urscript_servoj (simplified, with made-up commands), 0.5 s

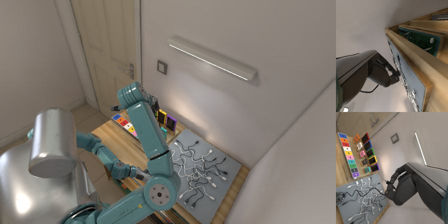R joints 135 21 -67 88 90 -102 27, 464 -72 1307, 18 -23 -96, 80 60 0, 0, tips 20 36 106, 21 53 108, 7 46 62. L joints 43 10 -79 107 -24 -58 -9, 471 -103 855, 90 7 -44, -11 99 -7, 3, tips 15 -33 124, 16 -57 125, 7 -44 65. Torso joints 260. Base. Camera 161 -456 1843, 49 50 -71, 77 -63 9
right: servoj([2.3561, 0.3694, -1.1761, 1.5276, 1.5641, -1.7753, 0.4659])
right: rq_move(255)
right: set_thumb([0.020, 0.036, 0.106])
right: set_index([0.021, 0.053, 0.108])
right: set_middle([0.007, 0.046, 0.062])
left: servoj([0.7554, 0.1696, -1.3729, 1.8734, -0.4113, -1.0168, -0.1486])
left: rq_move(248)
left: set_thumb([0.015, -0.033, 0.124])
left: set_index([0.016, -0.057, 0.125])
left: set_middle([0.007, -0.044, 0.065])
set_torso([0.260])
set_base([0.000, 0.000, 0.0000])

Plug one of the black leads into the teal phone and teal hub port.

right: rq_move(254)
right: set_thumb([0.021, 0.046, 0.101])
right: set_index([0.021, 0.044, 0.101])
left: servoj([0.9737, 0.2412, -1.2896, 2.1091, 0.0291, -1.1981, -0.3215])
left: rq_move(255)
left: set_thumb([0.018, -0.058, 0.114])
left: set_index([0.020, -0.034, 0.114])
left: set_middle([0.007, -0.045, 0.063])
set_base([0.000, 0.000, 0.0005])
